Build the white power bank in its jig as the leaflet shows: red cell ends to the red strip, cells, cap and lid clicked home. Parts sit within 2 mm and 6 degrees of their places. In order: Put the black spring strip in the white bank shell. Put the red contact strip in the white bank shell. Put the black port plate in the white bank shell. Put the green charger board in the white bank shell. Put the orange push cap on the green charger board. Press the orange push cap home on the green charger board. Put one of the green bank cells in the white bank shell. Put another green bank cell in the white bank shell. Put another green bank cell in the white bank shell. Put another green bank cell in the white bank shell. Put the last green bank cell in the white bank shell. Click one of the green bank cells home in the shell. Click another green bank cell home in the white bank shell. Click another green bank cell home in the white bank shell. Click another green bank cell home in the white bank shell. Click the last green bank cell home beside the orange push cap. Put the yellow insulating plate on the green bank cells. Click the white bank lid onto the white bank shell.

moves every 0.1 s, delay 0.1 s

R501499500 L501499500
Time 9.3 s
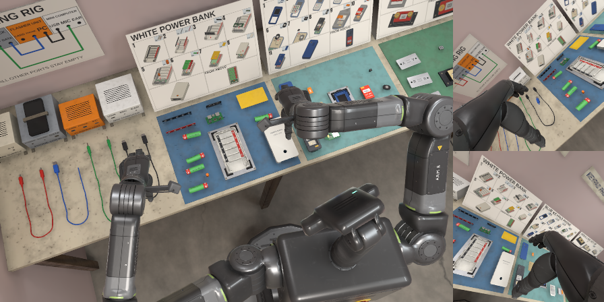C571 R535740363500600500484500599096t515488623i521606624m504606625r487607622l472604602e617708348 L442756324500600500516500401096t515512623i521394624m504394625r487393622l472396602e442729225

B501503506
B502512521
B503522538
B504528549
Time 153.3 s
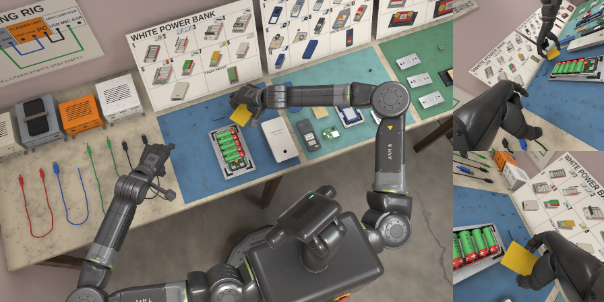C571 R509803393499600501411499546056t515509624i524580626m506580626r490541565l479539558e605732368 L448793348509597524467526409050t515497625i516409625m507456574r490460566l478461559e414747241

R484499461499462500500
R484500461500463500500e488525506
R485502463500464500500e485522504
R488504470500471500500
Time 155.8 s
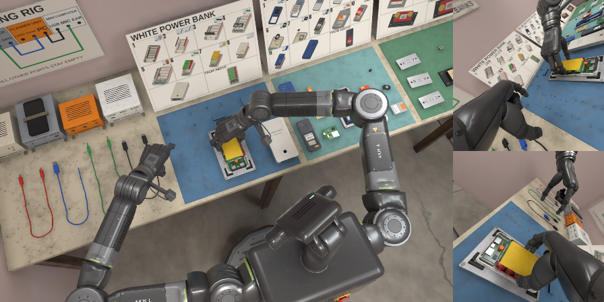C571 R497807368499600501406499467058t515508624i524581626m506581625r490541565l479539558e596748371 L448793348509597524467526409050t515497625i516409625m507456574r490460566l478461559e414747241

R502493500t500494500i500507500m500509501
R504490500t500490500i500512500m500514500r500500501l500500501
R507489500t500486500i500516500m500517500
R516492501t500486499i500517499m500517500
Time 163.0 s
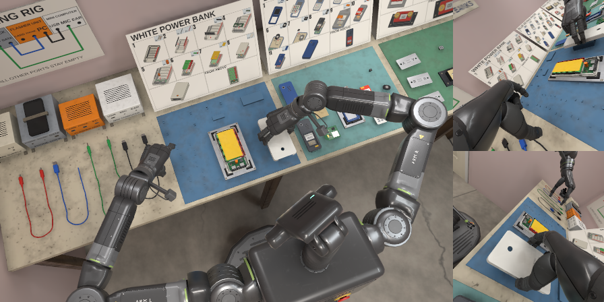C571 R533803372500600500406500465076t514503625i524594626m506594625r491541557l479540552e631747365 L448793348509597524467526409050t515497625i516409625m507456574r490460566l478461559e414747241

R452499488t501519500r499501499l500501499
R447498487
R447499486500501501500e450497510
R450500487r500502499l500501499e453495506
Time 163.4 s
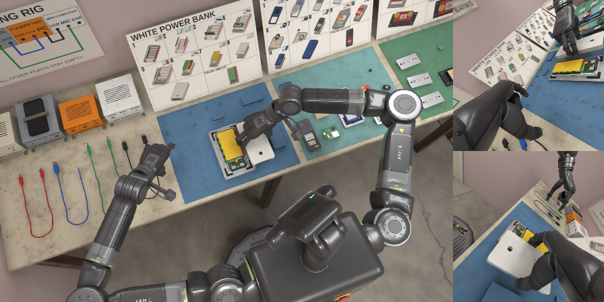C571 R514803368500600500406500466076t514503625i524594626m506594625r490542556l478541551e612745370 L448793349509597524467526409050t515497625i516409625m507456574r490460566l478461559e414747241

R459502490
R470502493
R482503495
R492501497
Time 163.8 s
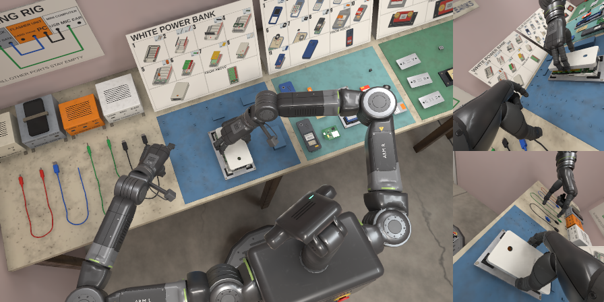C571 R500804364500600500406500466076t514503625i524594626m506594625r490543556l478542551e599745371 L448793348509597524467526409050t515497625i516409625m507456574r490460566l478461559e414747241

R497500499
R500499500
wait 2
R502500499
R502501499500500499500
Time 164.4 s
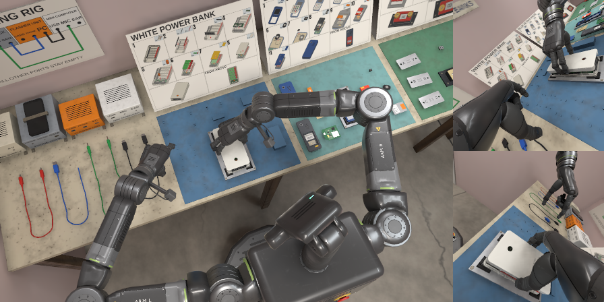C571 R499805364499600500406499466076t514503625i524594626m506594625r490543556l478542551e598746371 L448793348509597524467526409050t515497625i516409625m507456574r490460566l478461559e414747241

R502504500
R502507500
R502509499
R501508499
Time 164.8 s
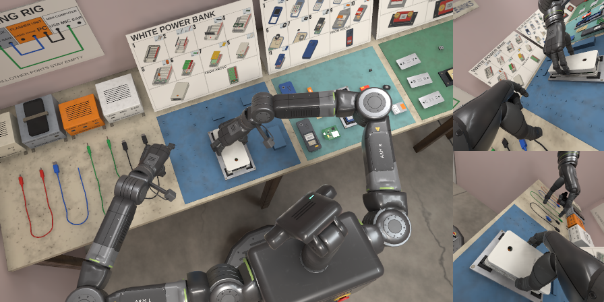C571 R500807364501600500406500466076t514503625i524594626m506594625r490543556l478542551e598747371 L448793348509597524467526409050t515497625i516409625m507456574r490460566l478461559e414747241

R501505499
R501503500
hold
hold
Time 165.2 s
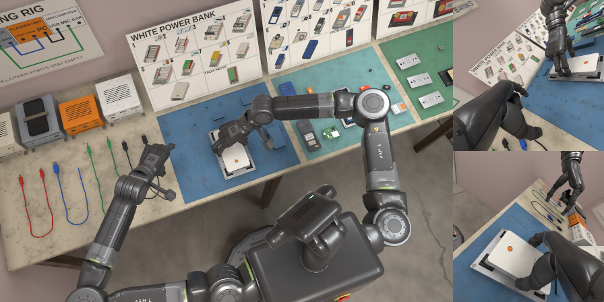C571 R499809364500600500406500466076t514503625i524594626m506594625r490543556l478542551e598748371 L448793348509597524467526409050t515497625i516409625m507456574r490460566l478461559e414747241

Rt502518500
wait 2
R501502499t502528497i499484500m499486499r500500501l500500501
R501505499t503537495i499480500m499482498
R501508499t503538495i499480500
